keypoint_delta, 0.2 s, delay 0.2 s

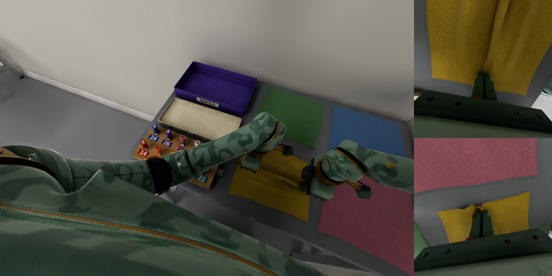R 315 565 157, 1 100 0, -39 0 -92, 3. L 140 565 235, 0 100 0, -39 0 -92, 2. Base. Camera 578, 0 86 52, 100 0 0

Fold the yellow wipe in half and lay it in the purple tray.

R501487500498501495501501504 L500487501501501503498501495 B500500500
